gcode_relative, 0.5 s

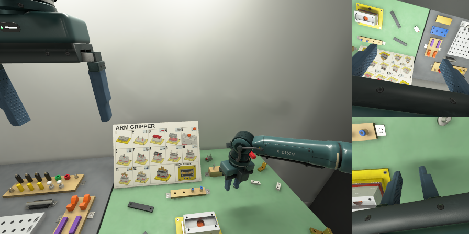R 463 -267 115, 0 0 -100, 16 -99 0, 30. L 325 137 511, 0 0 -100, 0 100 0, 110. Base. Head -6 26. Camera 120 -10 599, 89 -10 -44, -11 -99 0

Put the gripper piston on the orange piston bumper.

T1 G91 G1 X47.2 Y-73.9 Z-45.4 A0.0 B0.1 C5.1 S30.3
